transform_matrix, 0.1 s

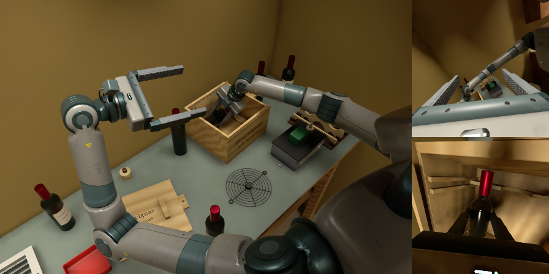R 838 -45 49, 33 29 -90, -86 -29 -41, 58. L 513 210 527, 3 -99 -14, -96 1 -27, 128. Base. Camera -34 425 989, 61 -29 -73, -45 -90 -2
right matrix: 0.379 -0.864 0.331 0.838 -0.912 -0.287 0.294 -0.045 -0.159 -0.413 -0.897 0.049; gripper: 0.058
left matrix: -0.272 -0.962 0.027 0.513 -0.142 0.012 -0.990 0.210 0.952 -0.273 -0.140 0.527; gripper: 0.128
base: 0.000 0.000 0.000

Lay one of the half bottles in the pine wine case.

right matrix: 0.379 -0.865 0.330 0.838 -0.910 -0.285 0.301 -0.045 -0.167 -0.414 -0.895 0.042; gripper: 0.048
left matrix: -0.273 -0.962 0.027 0.512 -0.143 0.012 -0.990 0.209 0.951 -0.274 -0.141 0.528
